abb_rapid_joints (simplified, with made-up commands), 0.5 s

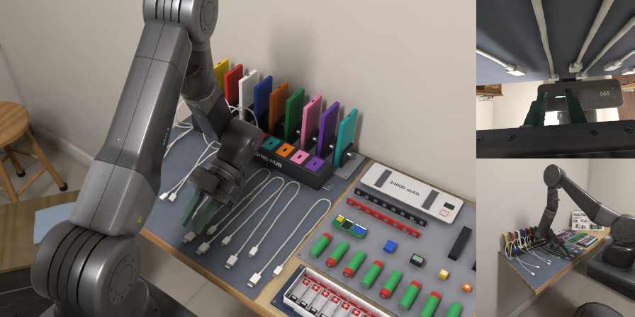R joints -16 63 89 13 87 7, 338 68 38, -87 -1 -50, 1 -100 0, 27. Torso joints 528. Base. Camera -119 -424 836, 58 46 -67, 60 -80 -2
MoveAbsJ [-16.1,63.0,89.1,13.5,87.2,7.1], v10, fine, tool0;
g_MoveTo 26.9;
Set_torso [528.2];
Set_base [0.0,0.0,0.0];

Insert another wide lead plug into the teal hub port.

MoveAbsJ [-15.8,65.8,88.1,13.8,85.1,7.2], v50, fine, tool0;
Set_base [0.0,-0.1,0.0];
